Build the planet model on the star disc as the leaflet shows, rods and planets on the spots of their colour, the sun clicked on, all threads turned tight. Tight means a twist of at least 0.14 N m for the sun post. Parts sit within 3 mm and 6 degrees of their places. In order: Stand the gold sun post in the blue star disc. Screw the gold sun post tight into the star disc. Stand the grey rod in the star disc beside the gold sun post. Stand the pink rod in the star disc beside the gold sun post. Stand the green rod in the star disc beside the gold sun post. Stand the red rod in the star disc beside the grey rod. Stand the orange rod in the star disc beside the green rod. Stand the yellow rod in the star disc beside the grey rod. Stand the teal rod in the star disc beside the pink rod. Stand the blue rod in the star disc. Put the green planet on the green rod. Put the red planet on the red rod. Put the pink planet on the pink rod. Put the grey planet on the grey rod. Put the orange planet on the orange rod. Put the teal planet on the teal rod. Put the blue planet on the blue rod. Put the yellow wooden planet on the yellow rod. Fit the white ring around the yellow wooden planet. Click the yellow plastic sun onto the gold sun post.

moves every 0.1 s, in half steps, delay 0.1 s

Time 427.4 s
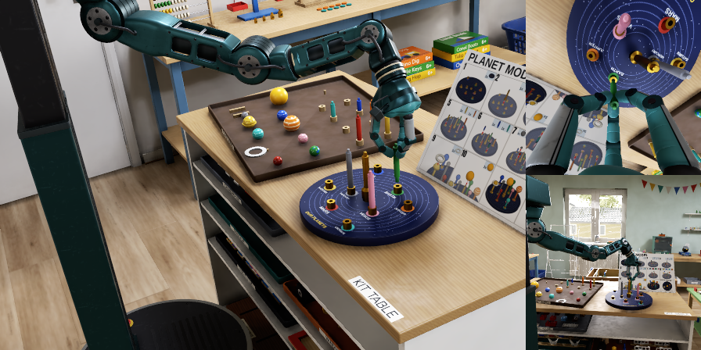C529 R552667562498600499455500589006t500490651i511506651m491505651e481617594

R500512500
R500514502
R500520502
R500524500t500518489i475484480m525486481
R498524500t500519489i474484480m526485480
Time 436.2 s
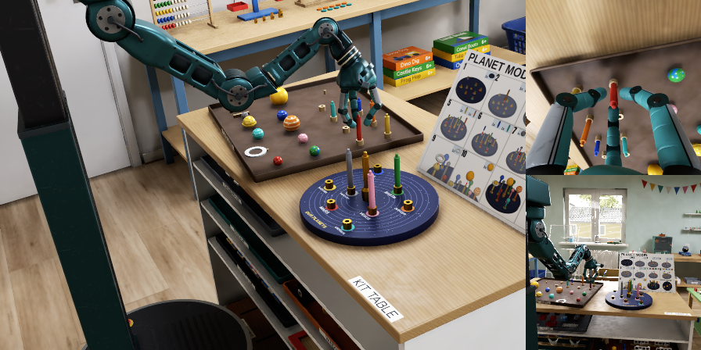C529 R540678636500600500408500539023t500481653i517510653m482510652e465646629

Rt500506500i495497500
Rt500502499i498499499m501499499
Rt500509496i489494494m510494495
Rt500516492i480488487m520488488
Rt500523486i472484479m528484479
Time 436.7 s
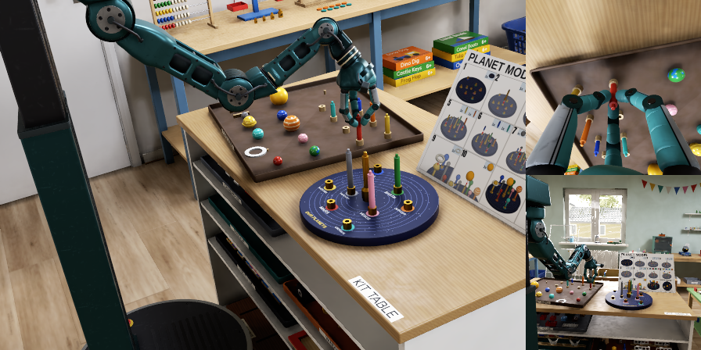C529 R540678636500600500408500539008t500488652i511506652m489506651e465646629

Rt500523485i471483477m529483477
R500494500t500521487i473484479m527484479
R500490500t500520488i474485481m526485480
R500484500i475485481m526485481
R498478498
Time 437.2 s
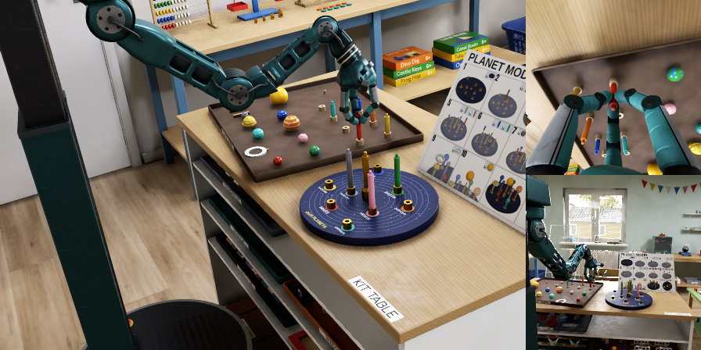C529 R540676636500600500408500539006t500489651i510505651m490506651e465645629

R499466496
R497456487500504500500t500519489i476486482m525486482
R489454460500508500500
R479460432500512500500t500518489i476486483
R473472410500516500500
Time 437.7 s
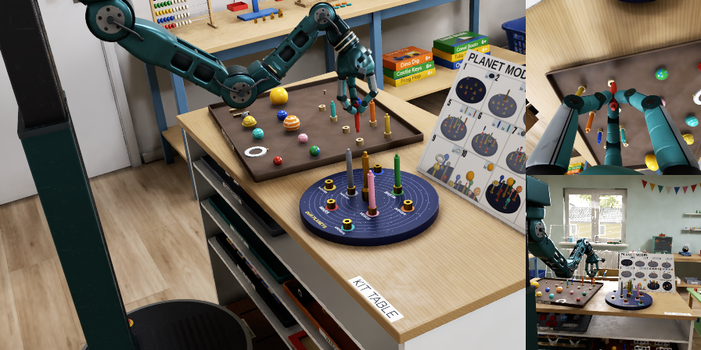C529 R538667630500600500409501542006t500489651i510506651m490506651e467643628

R469480401500518500500
R470486399500518502500
R470488399500518502500
R470488399500518502500t500518490i477487484m524486483
R470488399500518500500
